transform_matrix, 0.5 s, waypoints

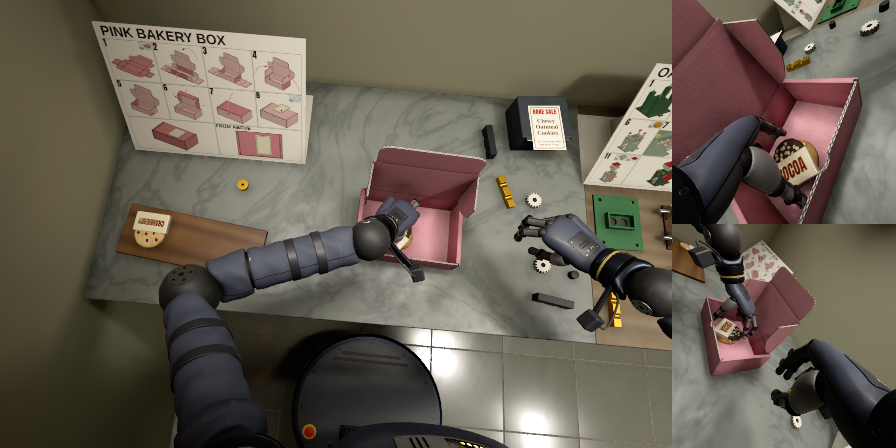R 454 -210 170, 19 18 -97, 71 66 26, 22, tips 15 28 125, 24 65 125, 6 65 125, -10 40 66, -21 40 59. L 487 28 47, 0 0 -100, -80 60 0, 93, tips 15 8 124, 23 -97 127, 6 -102 125, -10 -41 65, -22 -40 58. Base. Camera 245 155 947, 26 1 -97, 10 -100 1
right matrix: -0.683 0.706 0.187 0.454 0.730 0.660 0.178 -0.210 0.002 0.258 -0.966 0.170; gripper: 0.022; thumb: 0.015 0.028 0.125; index: 0.024 0.065 0.125; middle: 0.006 0.065 0.125; ring: -0.010 0.040 0.066; little: -0.021 0.040 0.059
left matrix: -0.605 -0.796 0.001 0.487 -0.796 0.605 0.003 0.028 -0.003 0.001 -1.000 0.047; gripper: 0.093; thumb: 0.015 0.008 0.124; index: 0.023 -0.097 0.127; middle: 0.006 -0.102 0.125; ring: -0.010 -0.041 0.065; little: -0.022 -0.040 0.058
base: 0.000 0.000 0.000

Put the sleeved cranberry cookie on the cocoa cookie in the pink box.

right matrix: -0.683 0.706 0.185 0.454 0.730 0.660 0.177 -0.210 0.003 0.257 -0.966 0.170; gripper: 0.021; index: 0.024 0.065 0.126
left matrix: -0.598 -0.802 -0.004 0.429 -0.802 0.598 0.002 0.063 0.001 0.004 -1.000 0.109; gripper: 0.096; thumb: 0.015 0.010 0.123; index: 0.024 -0.105 0.125; middle: 0.006 -0.104 0.125; ring: -0.010 -0.040 0.066; little: -0.022 -0.039 0.060
